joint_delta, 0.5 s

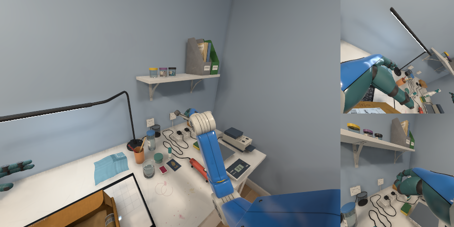R joints 30 23 12 129 -4 -97 62, 597 -334 363, 70 14 -70, 48 -82 32, 0, tips 32 78 95, 29 110 122, 6 40 64. L joints 16 27 31 124 78 -84 73, 510 250 368, 17 -98 -14, -95 -20 24, 96, tips 15 12 123, 21 -106 124, 4 -106 125. Torso joints 584. Base. Camera 137 -39 649, 83 -39 -41, -42 -91 0

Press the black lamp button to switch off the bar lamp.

R443542435448506509419500t501500500i500501500m500500500 L499499500500500501498500 T501
